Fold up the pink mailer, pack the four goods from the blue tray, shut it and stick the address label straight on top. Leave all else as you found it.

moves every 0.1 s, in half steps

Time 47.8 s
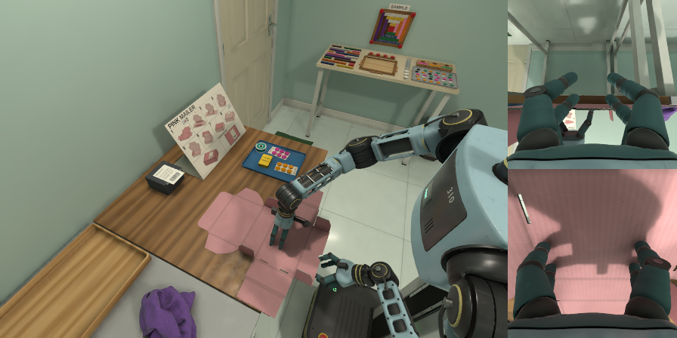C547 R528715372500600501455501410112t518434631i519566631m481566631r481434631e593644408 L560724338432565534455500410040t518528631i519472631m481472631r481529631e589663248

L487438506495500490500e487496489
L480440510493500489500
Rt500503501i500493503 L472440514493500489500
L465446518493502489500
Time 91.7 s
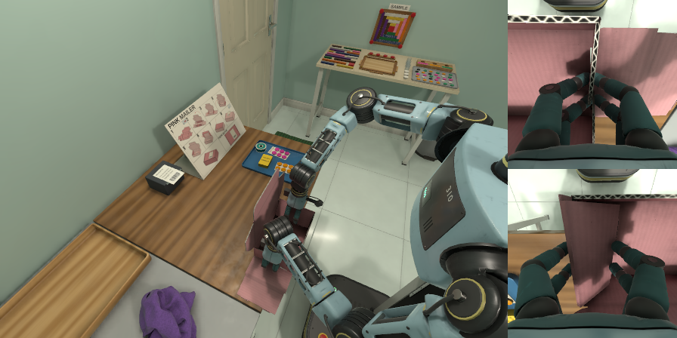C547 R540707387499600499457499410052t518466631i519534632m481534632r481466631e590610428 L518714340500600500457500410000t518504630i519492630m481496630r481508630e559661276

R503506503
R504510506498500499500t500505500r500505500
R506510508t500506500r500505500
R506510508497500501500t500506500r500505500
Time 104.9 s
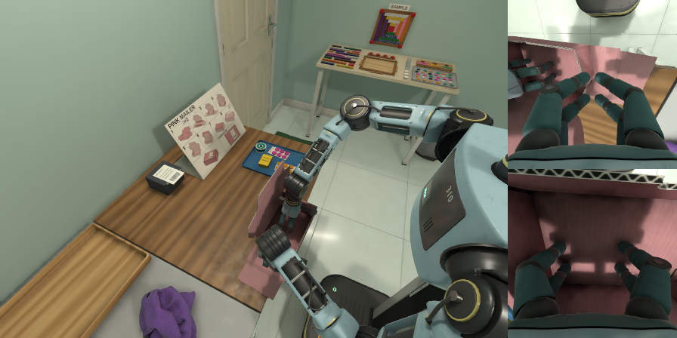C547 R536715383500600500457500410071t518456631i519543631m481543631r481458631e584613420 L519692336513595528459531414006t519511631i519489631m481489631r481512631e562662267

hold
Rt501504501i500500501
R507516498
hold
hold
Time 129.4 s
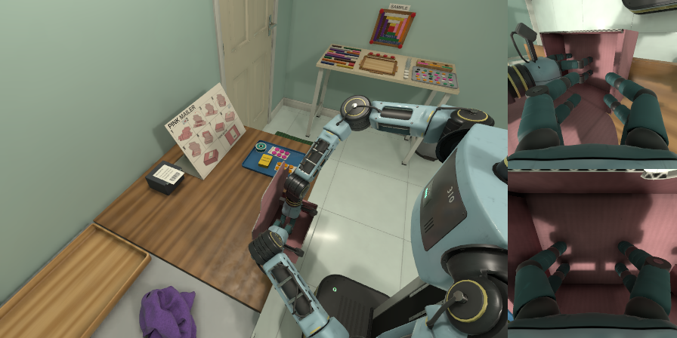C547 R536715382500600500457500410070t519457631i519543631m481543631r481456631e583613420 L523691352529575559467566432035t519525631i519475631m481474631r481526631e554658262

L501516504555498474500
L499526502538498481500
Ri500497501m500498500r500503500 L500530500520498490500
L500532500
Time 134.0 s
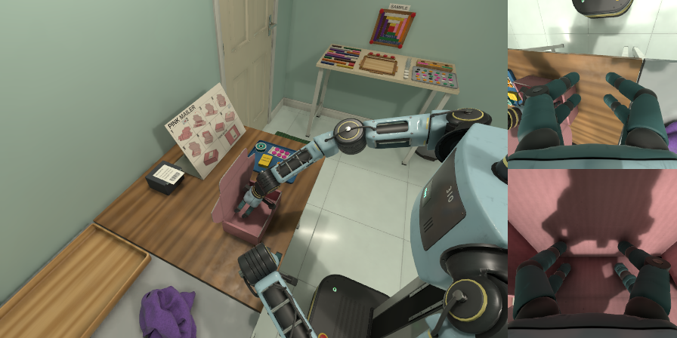C547 R491712400461590519457500410070t518457631i519543631m481543631r481458631e576622402 L511684321515594530459534415035t519526631i519475631m481474631r481526631e548649245

hold
hold
hold
R530476491498500493500t500500501 L503498486
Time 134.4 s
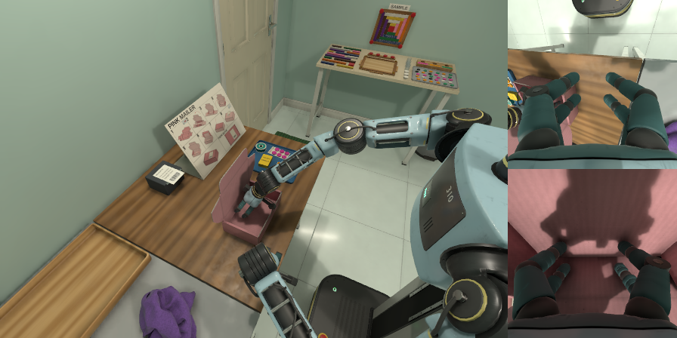C547 R491713400461590518457499410069t518457630i519543631m481543631r481457631e576622402 L511684321515594530459534415035t519526631i519475631m481474631r481526631e548649245

R556446483492500485500 L502498475
R571410483488500473500e512418578 L501498465500498500500
R571390488482500465500e514418566 L502498461
R578390499482498460500 L501500458
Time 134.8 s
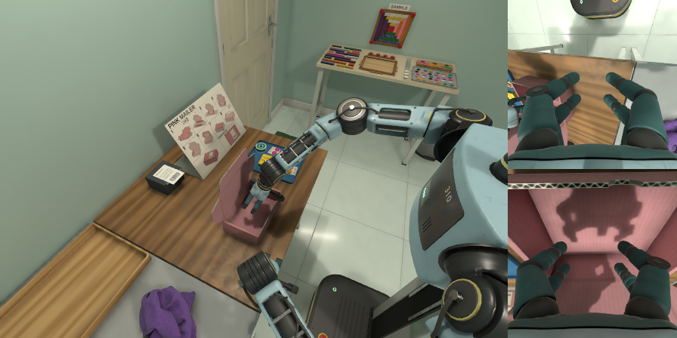C547 R501699397473596512457500410069t518457631i519543631m481543631r481457631e578611414 L510684316515594531460534415035t519526631i519475631m481474631r481526631e549648241

R590404507481498462500 L501500460
R610438518487496470500 L500500462
R626468527490496478500 L500498462
R637490533494494485500e577474578 L501498460
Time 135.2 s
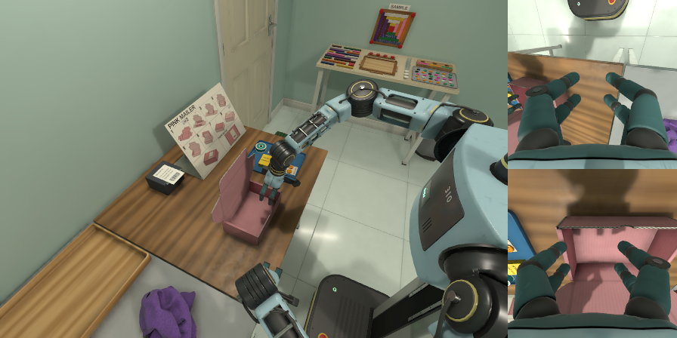C547 R519690400488599505459500409069t518457631i519543631m481543631r481457631e586602426 L510684309515594531460534415035t519526631i519475631m481474631r481526631e551646236

R642500535496494488500e585476574 L501498460
R642504535495494490500e591476568 L501500460
R643506533495496490500 L501500460
R643506533495496490500 L499500460
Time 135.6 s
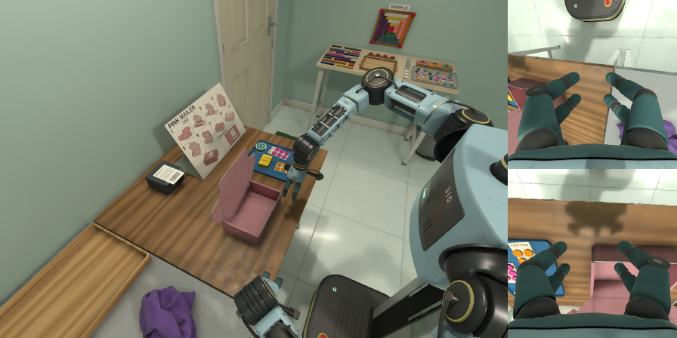C547 R541690406492600503462499408069t518457631i519543631m481543631r481457631e601598438 L510684303515594531460534415035t519526631i519475631m481474631r481526631e554643231

R643506533497496489500 L501500460
R643506533497494491500e621508542 L501500460
R640506534497494491500e626516533 L501500460
R641506532495494490500e637522524 L501498460500498500500e515490482
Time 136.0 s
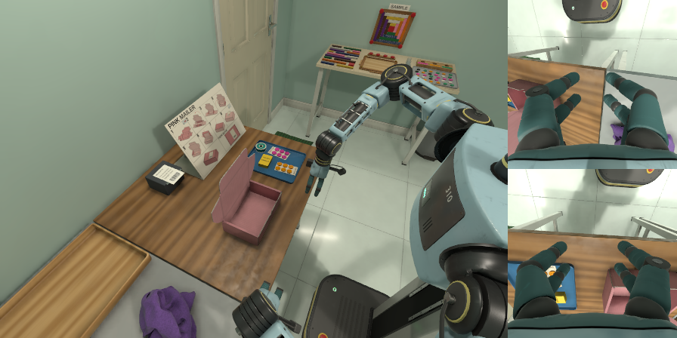C547 R564691412496600501464499407069t518457631i519543631m481543631r481457631e620599446 L510684296515594531460534415035t519526631i519475631m481474631r481526631e556641227

R633504531497496491500e635520513 L500498462
R598504522 L501500473
R556502510
hold
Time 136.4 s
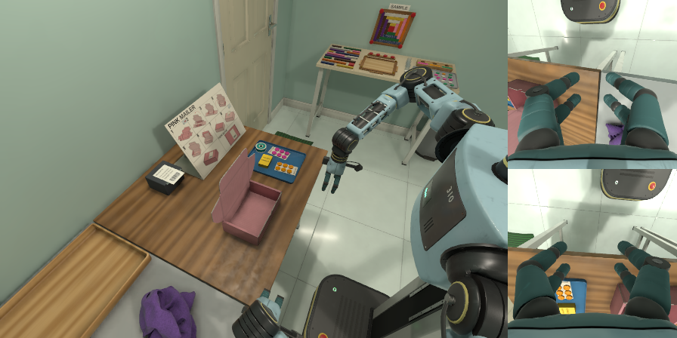C547 R578692415499600500466499406069t518457631i519543631m481543631r481457631e638602447 L510684292514594531460534415035t519526631i519475631m481474631r481526631e558640224

hold
hold
L503498499
hold
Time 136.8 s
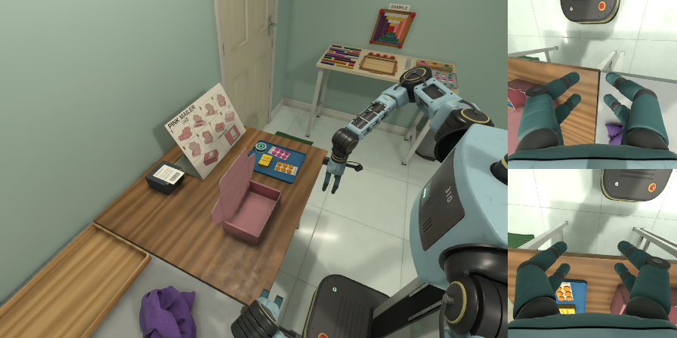C547 R579692415500600500466500406069t518457631i519543631m481543631r481457631e639602447 L509684292515594531461534415035t519526631i519475631m481474631r481526631e558640224

hold
R504498501 L503498497
hold
hold
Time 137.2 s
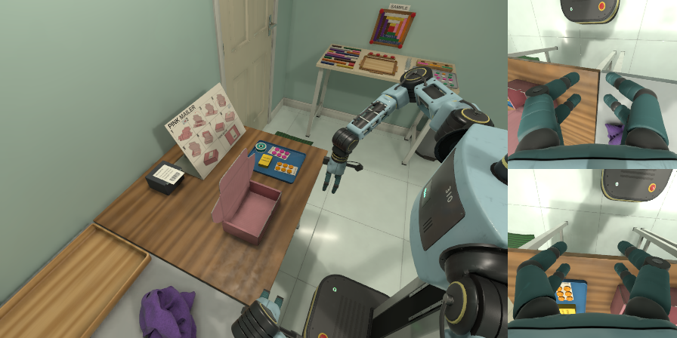C547 R579692415500600500466500406069t518457631i519543631m481543631r481457631e639602447 L509684292515594531461534415035t519526631i519475631m481474631r481526631e558639224

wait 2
Rt500498500i500501500m500502500r500499501
Rt500493501i500507501m500507501r500494502
Rt500485501i500515501m500515501r500486502
Rt500481500i500520500m500520500r500481500
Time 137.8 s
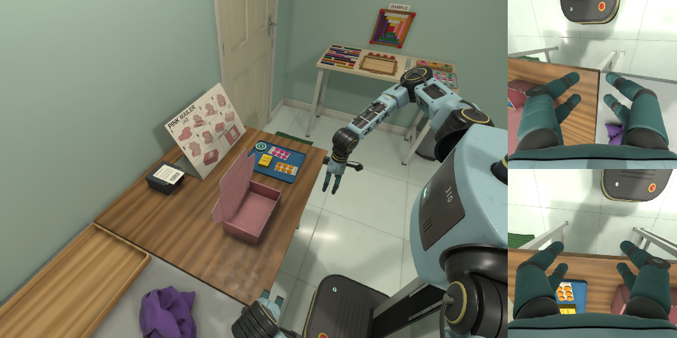C547 R579692416500600500466500406083t518450632i519549632m481549632r481450632e639602447 L510684292515594531461534415035t519526631i519475631m481474631r481526631e558639224

Rt500484499i500517499m500517499r500483499
hold
Rr500496499
hold
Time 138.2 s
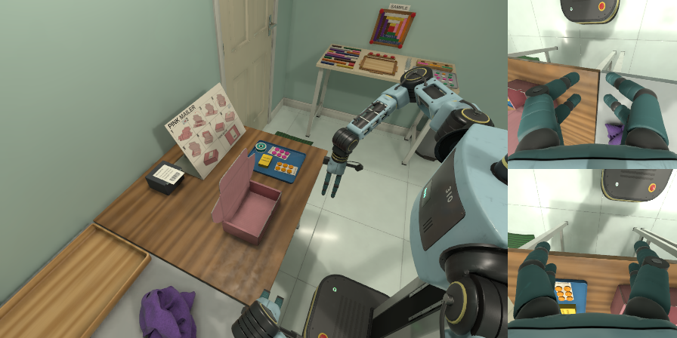C547 R579692416500600500466500406112t518434631i519566631m481566631r481434631e639602447 L510684292515594531461534415035t519526631i519475631m481474631r481526631e558639224

hold
B503499500
B511495500
B523490500
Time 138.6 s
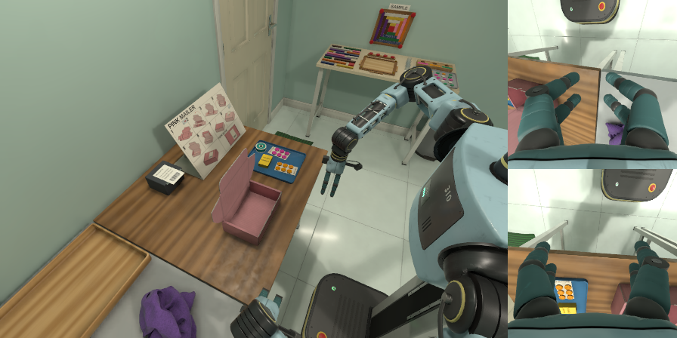C547 R577691417500600500466500406112t518433631i519566631m481566631r481434631e638602449 L508684293514594531460534415035t519526631i519475631m481474631r481526631e557639225

B535486499
L496502507498500499500 B545482499
B551478499
B555477499
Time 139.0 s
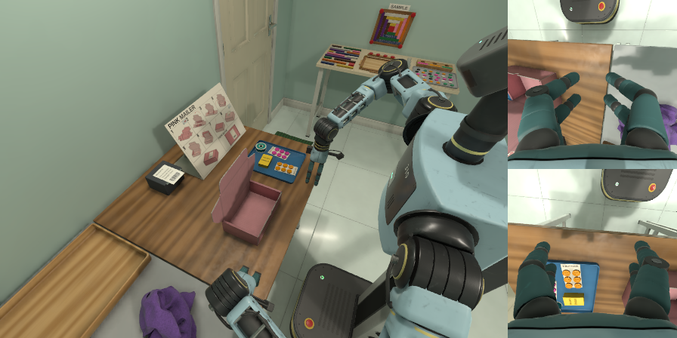C547 R563692433500600500465500406112t518433631i519566631m481566631r481434631e625602463 L493684310515594531460534415035t519526631i519475631m481474631r481526631e544639240

B555477498
B553478498
B547480499
B539484500
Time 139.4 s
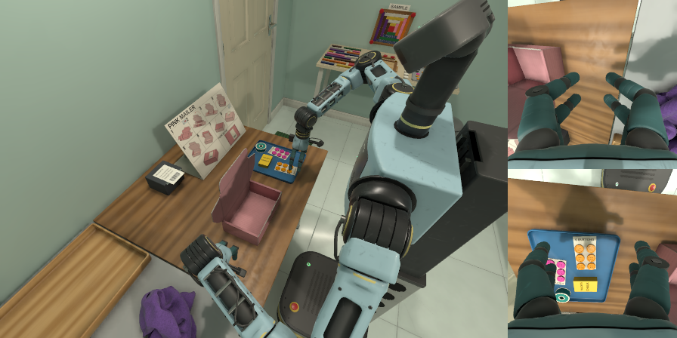C547 R548692451500600499465500406112t518433631i519566631m481566631r481434631e610602480 L477684328515594530460534415035t519526631i519475631m481474631r481526631e528639257

B528488500
B516493499
hold
hold
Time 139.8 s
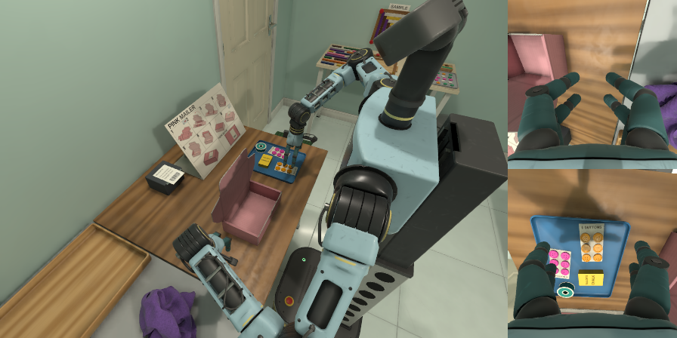C547 R544692456500600500465500406112t518433631i519566631m481566631r481434631e605602487 L474684333515594530460534415035t519526631i519475631m481474631r481526631e522639264

hold
hold
L497500503
hold
